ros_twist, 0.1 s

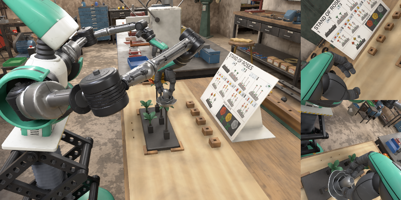R 498 -108 243, 1 0 -100, -57 82 0, 29, tips 15 25 125, 23 69 126, 6 69 125, -10 40 66, -22 39 60. L 549 319 216, 0 0 -100, -91 41 0, 30, tips 15 -24 124, 23 -69 125, 6 -69 125, -10 -40 66, -21 -39 60. Base. Camera 360 -895 598, 9 89 -44, 99 -12 -4

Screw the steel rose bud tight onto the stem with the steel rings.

right_twist: {linear: {x: 0.000, y: 0.000, z: 0.000}, angular: {x: 0.00, y: 0.00, z: 0.00}}
right_gripper: {position: 0.026}
right_thumb: {thumb_x: -0.001, thumb_y: 0.018, thumb_z: 0.000}
right_index: {index_x: 0.000, index_y: -0.030, index_z: 0.000}
right_middle: {middle_x: 0.000, middle_y: 0.000, middle_z: 0.000}
right_ring: {ring_x: 0.000, ring_y: 0.000, ring_z: 0.000}
right_little: {little_x: 0.000, little_y: 0.000, little_z: 0.000}
left_twist: {linear: {x: 0.000, y: 0.000, z: 0.000}, angular: {x: 0.00, y: 0.00, z: 0.00}}
left_gripper: {position: 0.030}
left_thumb: {thumb_x: 0.000, thumb_y: 0.000, thumb_z: 0.000}
left_index: {index_x: 0.000, index_y: 0.000, index_z: 0.000}
left_middle: {middle_x: 0.000, middle_y: 0.000, middle_z: 0.000}
left_ring: {ring_x: 0.000, ring_y: 0.000, ring_z: 0.000}
left_little: {little_x: 0.000, little_y: 0.000, little_z: 0.000}
cmd_vel: {linear: {x: 0.000, y: 0.000}, angular: {z: 0.00}}
